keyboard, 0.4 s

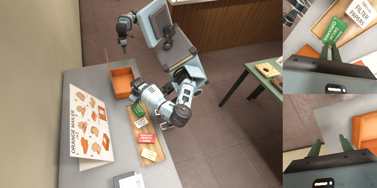R -147 837 1117, 1 100 0, 25 -1 -97, 60. L -29 909 611, -5 100 4, -61 0 -79, 12. Base. Camera 1000, 0 80 60, 100 -1 0

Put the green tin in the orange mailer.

L> d3 f2 s6 e6 z61
